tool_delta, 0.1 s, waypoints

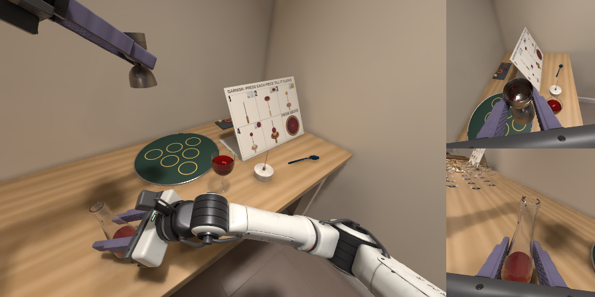R -256 355 160, -90 42 8, 9 0 100, 48. L -159 32 334, 52 58 62, 77 0 -64, 44. Base. Head 3 36. Camera 418, 0 59 80, 100 0 0

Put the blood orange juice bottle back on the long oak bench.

R499500500500500500538 L500500499498500499490 B500500500
